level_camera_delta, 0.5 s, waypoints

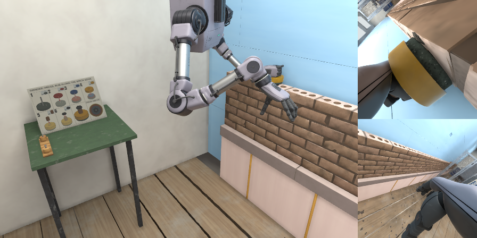R 378 448 927, 3 100 -3, 88 -4 -48, 96, tips 15 -12 123, 26 105 124, 5 106 125, -16 106 122, -40 102 103. L 672 504 1724, 78 2 62, -62 -5 78, 0, tips 15 -53 118, 21 -55 125, 5 -38 119, -11 -44 119, -33 -71 109. Base. Camera 1607, -2 44 90, 100 4 0

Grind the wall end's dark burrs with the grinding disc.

R497500499501500501500 L519506456498500493500t506476484i498520490m500500500r500500500l500503500 B500500500
